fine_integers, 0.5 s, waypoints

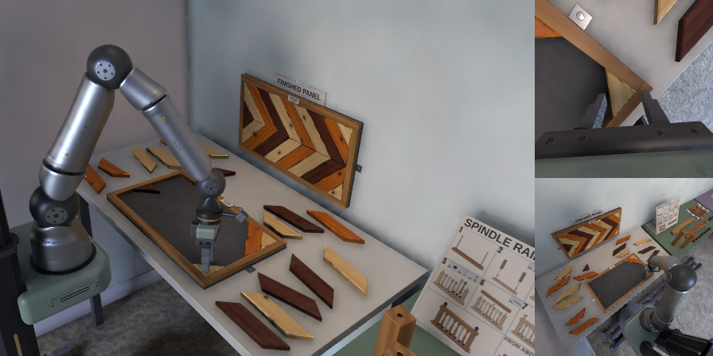R 314 -268 40, -13 -12 -98, -71 -68 18, 53. Base. Camera -322 -1102 888, 62 62 -49, 73 -68 6
31423,-26835,4006,27354,-11762,-1021,5272,0,0,0

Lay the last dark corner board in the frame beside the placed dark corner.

43751,-13620,5905,27389,-13022,-723,5272,0,5,1
